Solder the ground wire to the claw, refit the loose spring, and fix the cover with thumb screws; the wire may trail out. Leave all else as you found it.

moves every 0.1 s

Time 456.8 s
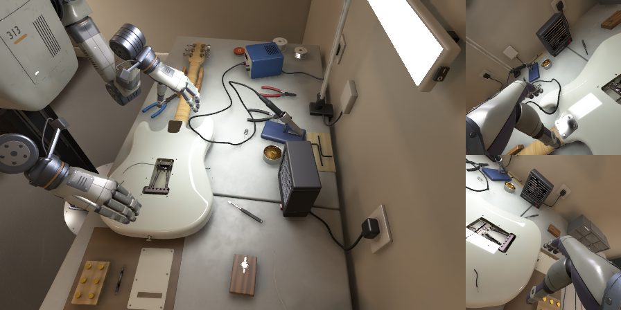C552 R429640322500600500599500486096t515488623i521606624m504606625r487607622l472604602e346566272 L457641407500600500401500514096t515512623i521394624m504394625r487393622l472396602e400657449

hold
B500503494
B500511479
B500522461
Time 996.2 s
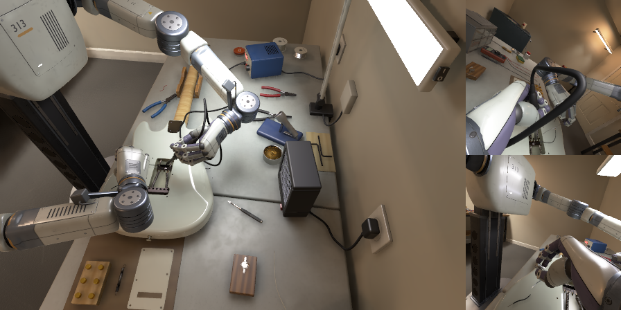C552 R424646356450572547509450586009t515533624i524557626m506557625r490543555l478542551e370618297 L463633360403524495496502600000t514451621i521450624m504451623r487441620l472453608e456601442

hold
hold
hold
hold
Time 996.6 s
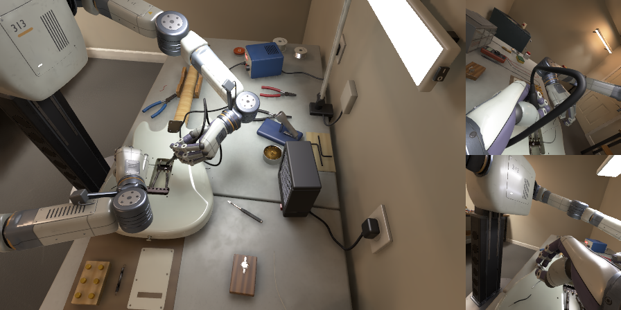C552 R424646356450572547509450586009t515533624i524557626m506557625r490543555l478542551e370618297 L463633360403524495496502600000t514451621i521450624m504451623r487441620l472453608e456601443

hold
hold
hold
hold
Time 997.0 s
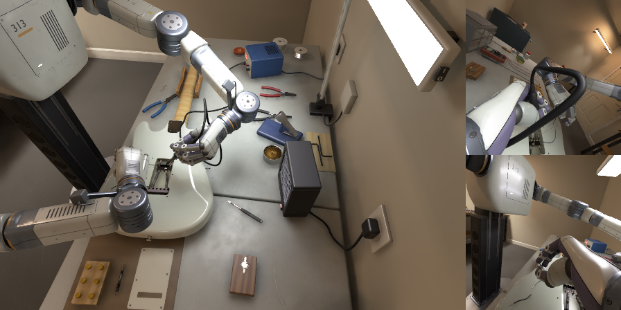C552 R424646356450572547509450586009t515533624i524557626m506557625r490543555l478542551e370618297 L463633360403524495496502600000t514451621i521450624m504451623r487441620l472453608e456601443

hold
hold
hold
hold
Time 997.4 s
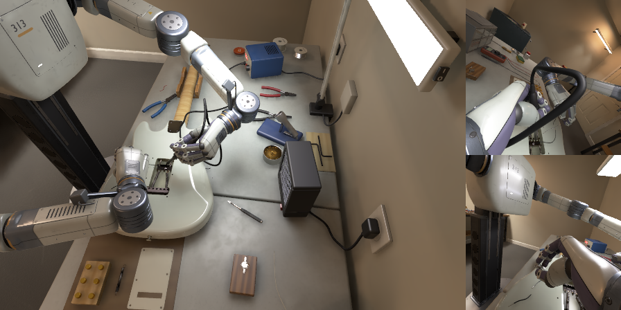C552 R424646356450572547509450586009t515533624i524557626m506557625r490543555l478542551e370618297 L463633360403524495496502600000t514451621i521450624m504451623r487441620l472453608e456601443

hold
hold
hold
hold
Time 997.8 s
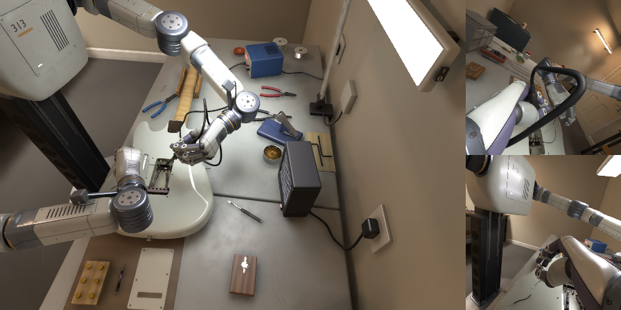C552 R424646356450572547509450586009t515533624i524557626m506557625r490543555l478542551e370618297 L463633360403524495496502600000t514451621i521450624m504451623r487441620l472453608e456601443

hold
hold
hold
hold
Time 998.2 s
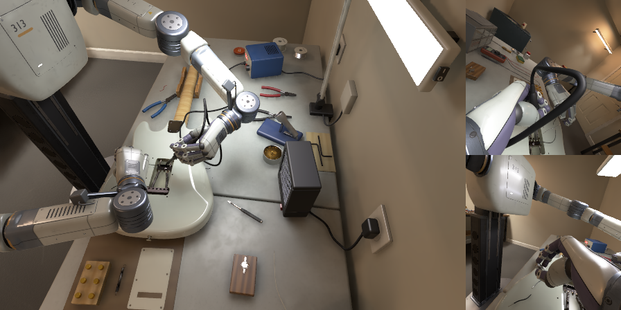C552 R424646356450572547509450586009t515533624i524557626m506557625r490543555l478542551e370618297 L463633360403524495496502600000t514451621i521450624m504451623r487441620l472453608e456601443

hold
hold
hold
hold
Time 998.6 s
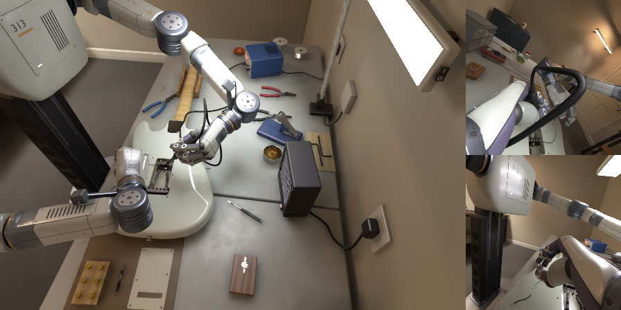C552 R424646356450572547509450586009t515533624i524557626m506557625r490543555l478542551e370618297 L463633360403524495496502600000t514451621i521450624m504451623r487441620l472453608e456601443

hold
hold
hold
hold
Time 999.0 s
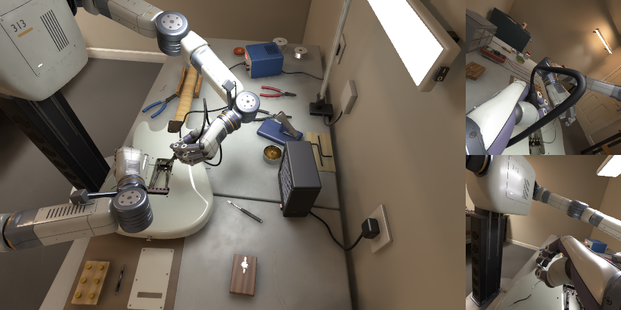C552 R424646356450572547509450586009t515533624i524557626m506557625r490543555l478542551e370618297 L463633360403524495496502600000t514451621i521450624m504451623r487441620l472453608e456601443

hold
hold
hold
hold
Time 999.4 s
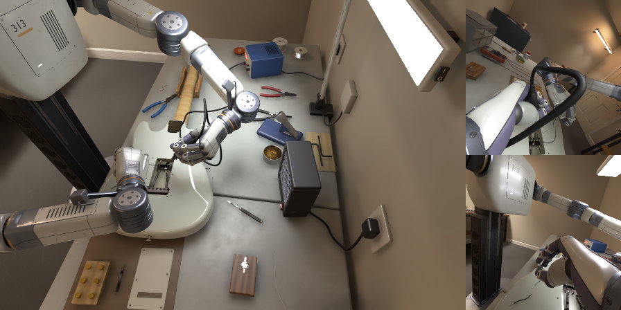C552 R424646356450572547509450586009t515533624i524557626m506557625r490543555l478542551e370618297 L463633360403524495496502600000t514451621i521450624m504451623r487441620l472453608e456601443

hold
hold
hold
hold
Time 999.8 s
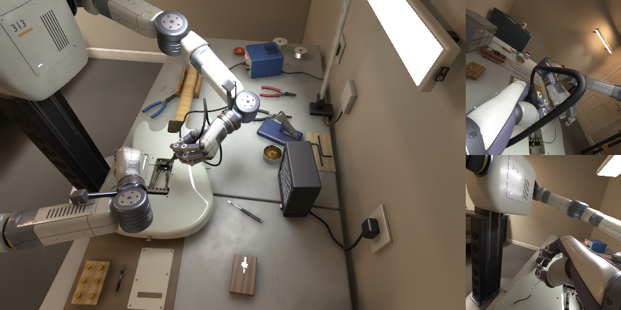C552 R424646356450572547509450586009t515533624i524557626m506557625r490543555l478542551e370618297 L463633360403524495496502600000t514451621i521450624m504451623r487441620l472453608e456601443

hold
hold
hold
hold
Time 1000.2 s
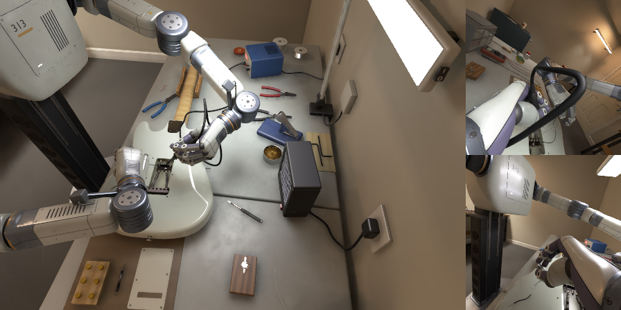C552 R424646356450572547509450586009t515533624i524557626m506557625r490543555l478542551e370618297 L463633360403524495496502600000t514451621i521450624m504451623r487441620l472453608e456601443

hold
hold
Rt500512497m500494498
hold
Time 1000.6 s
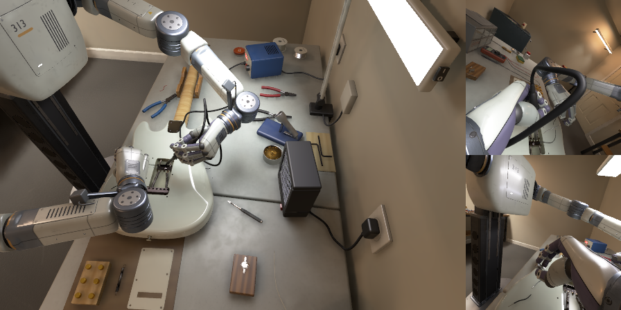C552 R424646356450572547509450586009t515533624i524557626m507557625r490543555l478542551e370618297 L463633360403524495496502600000t514451621i521450624m504451623r487441620l472453608e456601443

hold
hold
hold
hold
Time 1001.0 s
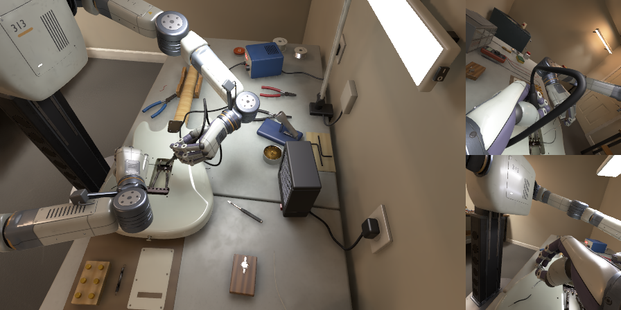C552 R424646356450572547509450586008t515533625i525557626m507557626r490543555l478542551e370618297 L463633360403524495496502600000t514451621i521450624m504451623r487441620l472453608e456601443

hold
hold
hold
hold
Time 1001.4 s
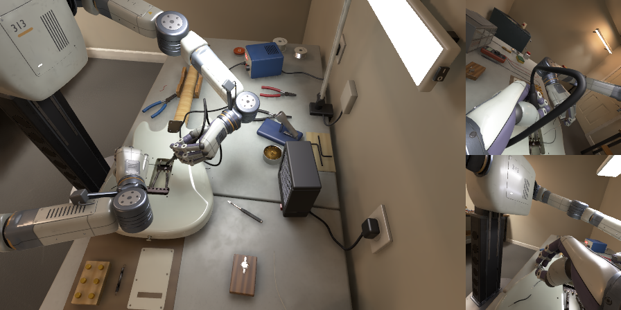C552 R424646356450572547509450586008t515533625i525557626m507557626r490543555l478542551e370618297 L463633360403524495496502600000t514451621i521450624m504451623r487441620l472453608e456601443

hold
R503503502 L499503500
R505506505 L498507499
R507509506t501512496m499493497 L498509499
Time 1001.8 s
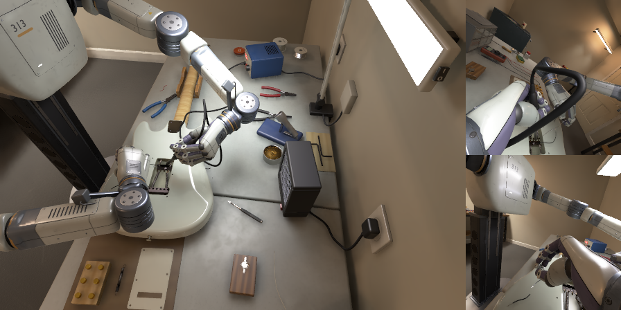C552 R424647356450572548509450586008t515533625i525557626m507557626r490543555l478542551e371619298 L463634360403524495496502600000t514451621i521450624m504451623r487441620l472453608e456602442

R507509505 L499508499
R507509504 L500505500
R506508503 L500503500
L500502500
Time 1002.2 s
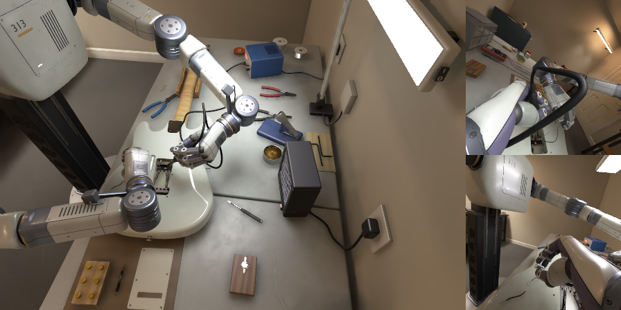C552 R427650358450572548509450586008t515533624i525557626m507557626r490543555l478542551e374621300 L462637360403524495496502600000t514451621i521450624m504451623r487441620l472453608e455603441

R501502501 L500502499
hold
R500500500
hold
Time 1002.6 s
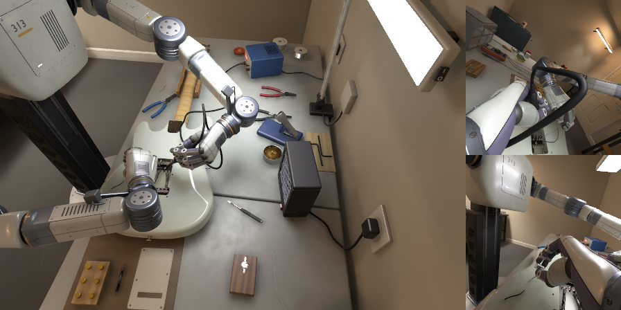C552 R427650358450572547509450586008t515533624i525557626m507557626r490543555l478542551e374621300 L462637360403524495496502600000t514451621i521450624m504451623r487441620l472453608e454604440

L500500501
hold
hold
hold
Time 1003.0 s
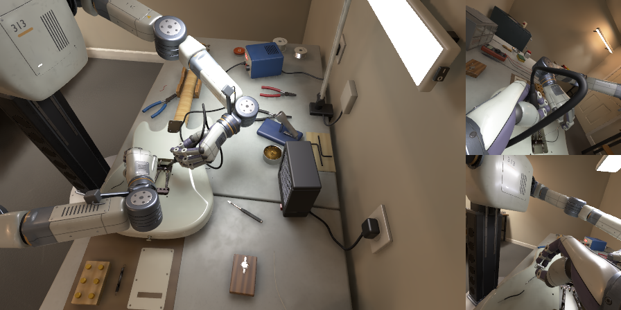C552 R428650358450572547509450586008t515533624i525557626m507557626r490543555l478542551e374621300 L462637360403524495496502600000t514451621i521450624m504451623r487441620l472453608e454604440

hold
hold
hold
L500501500
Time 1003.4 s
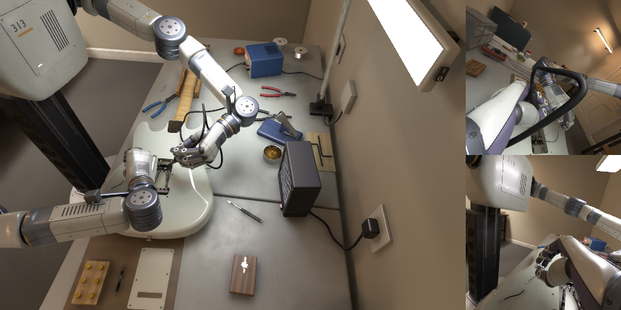C552 R428650358450572547509450586008t515533624i525557626m507557626r490543555l478542551e374621300 L462637360403524495496502600000t514451621i521450624m504451623r487441620l472453608e454604440

hold
hold
hold
hold
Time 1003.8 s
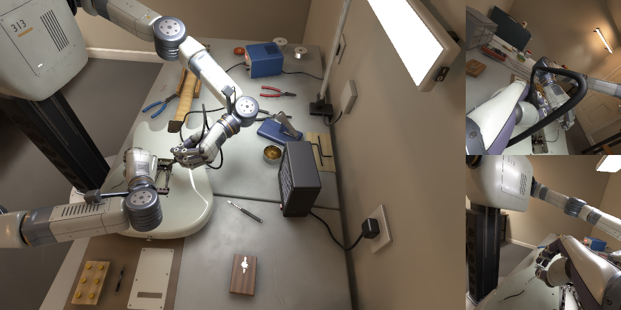C552 R427650358450572547509450586008t515533624i525557626m507557626r490543555l478542551e374621300 L462637360403524495496502600000t514451621i521450624m504451623r487441620l472453608e454604440

hold
hold
hold
hold
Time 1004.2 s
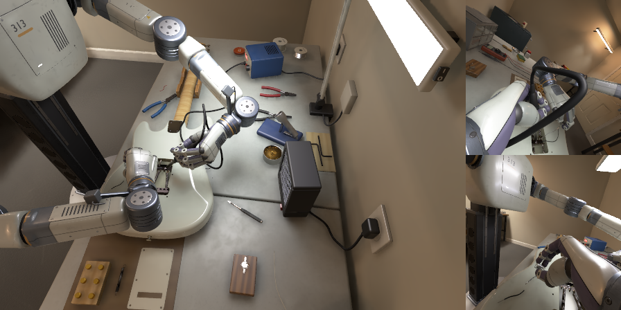C552 R427650358450572547509450586008t515533624i525557626m507557626r490543555l478542551e374621300 L462637360403524495496502600000t514451621i521450624m504451623r487441620l472453608e454604440

hold
Rt502512496m499492496
hold
hold
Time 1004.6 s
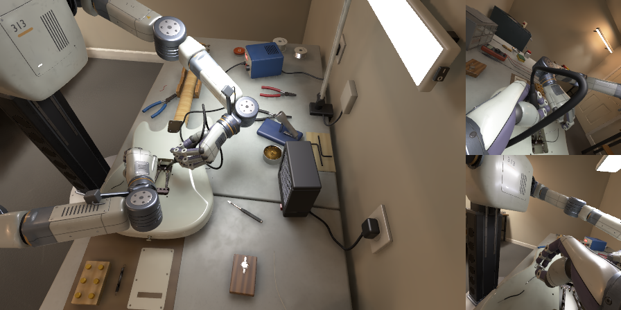C552 R427650358450572547509450586008t516533624i525557626m506557625r490543555l478542551e374621300 L462637360403524495496502600000t514451621i521450624m504451623r487441620l472453608e454604440

hold
R502501500
R504502500
R505503500
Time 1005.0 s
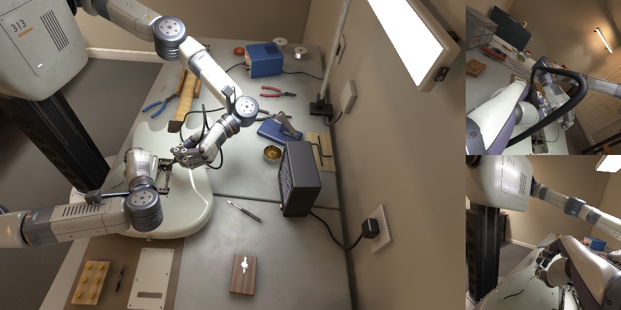C552 R428651358450572548509450586008t516533624i525557626m506556625r490543555l478542551e375621301 L462637360403524495496502600000t514451621i521450624m504451623r487441620l472453608e454604440

R504504501 L500501500
R502504501
R501503501
R501502500
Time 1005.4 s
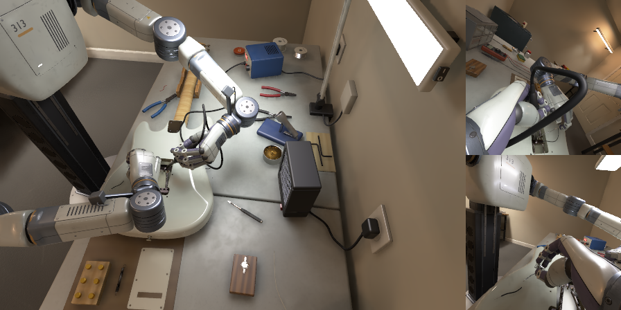C552 R429652358450572547509450586008t516533624i525557626m506556625r490543555l478542551e376622302 L462638360403524495496502600000t514451621i521450624m504451623r487441620l472453608e454604440

R501502500
hold
hold
hold
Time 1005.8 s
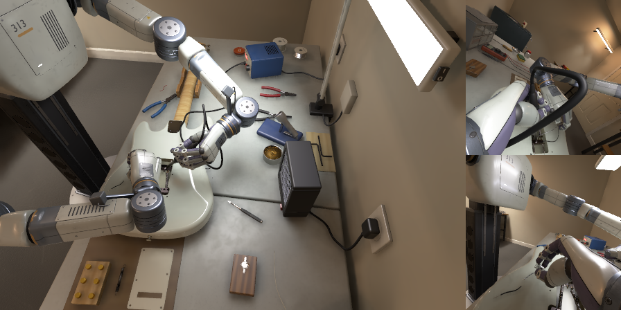C552 R429653358450572547509450586008t516533624i525557626m506556625r490543555l478542551e376622302 L462638360403524495496502600000t514451621i521450624m504451623r487441620l472453608e454604440

Rt500512496m500494497
hold
hold
hold
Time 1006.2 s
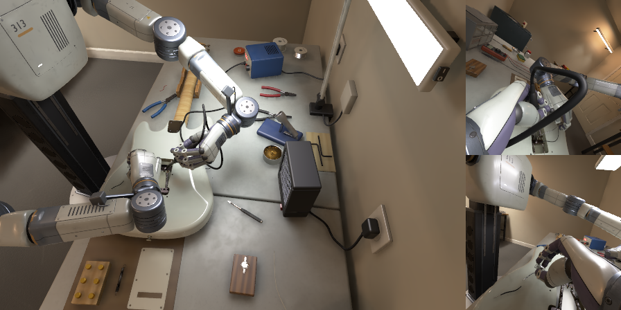C552 R429653358450572547509450586008t516533624i525557626m507556625r490543555l478542551e376622302 L462638360403524495496502600000t514451621i521450624m504451623r487441620l472453608e454604440

R499499500
R498499500
R497498499 L499501500
R497498499
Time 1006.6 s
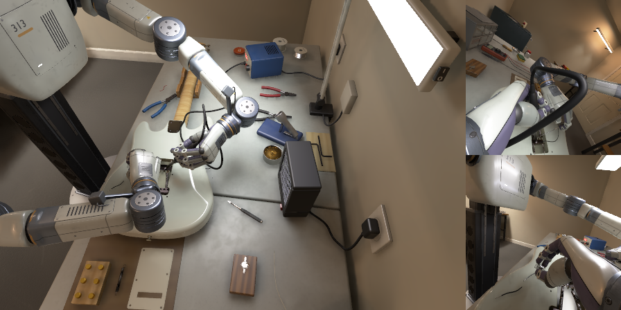C552 R429652358450572547509450586008t515533624i524556626m507556625r490543555l478542551e375622301 L462638360403524495496502600000t514451621i521450624m504451623r487441620l472453608e454604440

R497498499
R496498500
R496497501
R497496501 L500500499
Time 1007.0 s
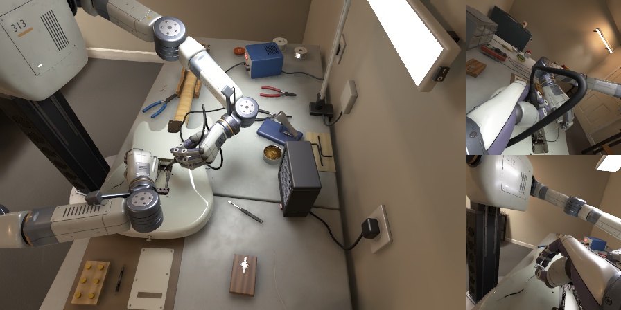C552 R428651358450572547509450586008t515533624i524556626m507556625r490543555l478542551e374622301 L462638360403524495496502600000t514451621i521450624m504451623r487441620l472453608e454604440

R498496502
R499496502
hold
R500498501
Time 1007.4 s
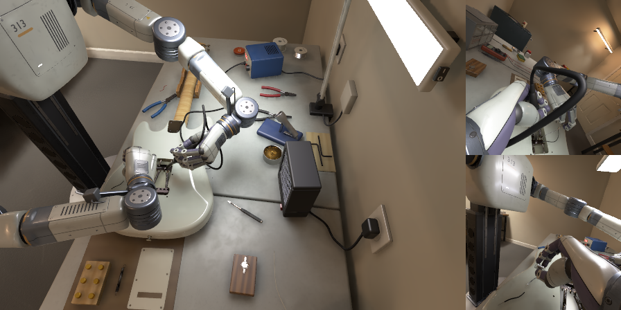C552 R427650359450572547509450586008t515533624i524556626m507556625r490543555l478542551e374621300 L462638360403524495496502600000t514451621i521450624m504451623r487441620l472453608e454604439

hold
hold
hold
R501502501
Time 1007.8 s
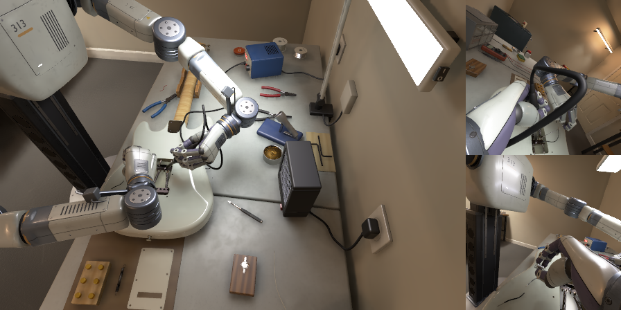C552 R427650359450572547509450586008t515533624i524556626m507556625r490543555l478542551e374621300 L462638360403524495496502600000t514451621i521450624m504451623r487441620l472453608e454604439

R503503502
R504504502e505499502 L499499499
R504503502
R503503502 L499500499
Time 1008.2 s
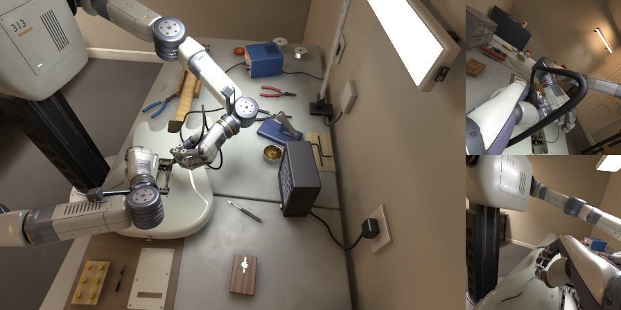C552 R428651360450572547509450586008t515533624i524556626m507556625r490543555l478542551e375621301 L462638359403524495496502600000t514451621i521450624m504451623r487441620l472453608e454604440

R503503501 L500501499
R502503501
R501502500
R501502500
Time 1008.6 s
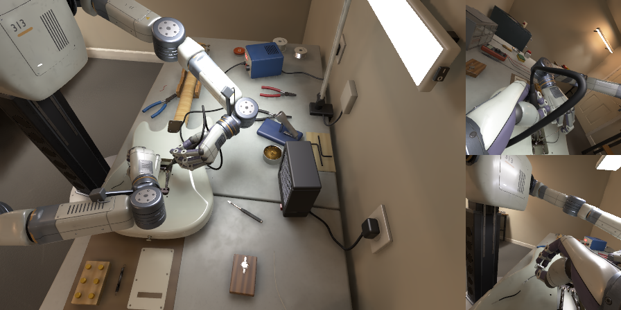C552 R429652360450572547509450586008t515533624i524556626m507556625r490543555l478542551e376622302 L462638359403524495495502600000t514451621i521450624m504451623r487441620l472453608e453604439

hold
R501502500
hold
hold
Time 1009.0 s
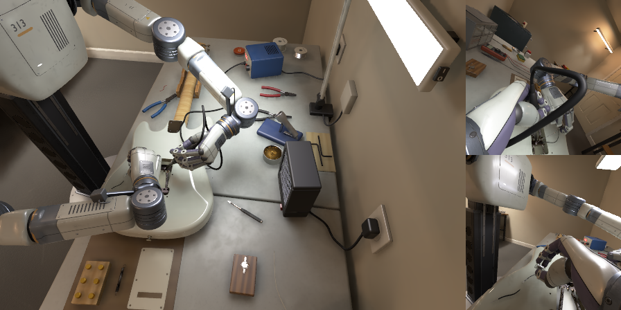C552 R429652360450572547509450586008t515533624i524556626m507556625r490543555l478542551e376622302 L462638359403524495496502600000t514451621i521450624m504451623r487441620l472453608e453604439

hold
hold
hold
hold
